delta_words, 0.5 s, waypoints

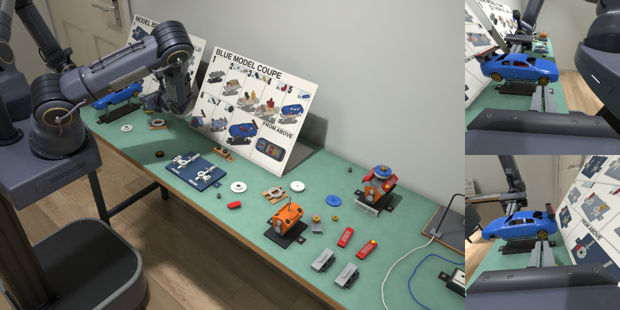R -326 727 1271, -69 31 65, 68 1 73, 4. L -529 724 1305, 70 30 -64, -67 0 -74, 4. Base. Camera 807, 0 62 79, 100 -1 0

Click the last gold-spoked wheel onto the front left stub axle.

R right 15 up 50 near 35 tipnear 15 cw 3 tipright 15 open 35 L left 36 up 68 away 67 tipaway 12 tipleft 14 open 66 B500500500
